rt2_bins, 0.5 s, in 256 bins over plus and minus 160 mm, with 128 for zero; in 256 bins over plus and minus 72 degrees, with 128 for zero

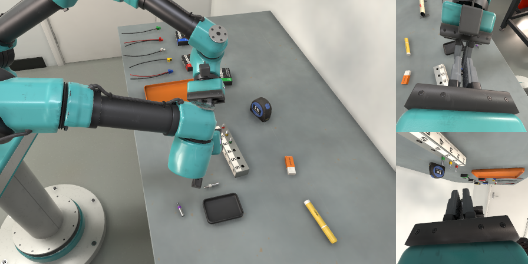R 768 -11 133, 15 79 -59, -97 0 -26, 8. L 760 17 166, 12 -90 -41, -97 -1 -26, 8. Camera 779 -514 759, -5 63 -77, 99 12 4

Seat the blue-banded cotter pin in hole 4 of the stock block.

0 128 128 128 128 128 128 201 128 128 128 128 128 128 255
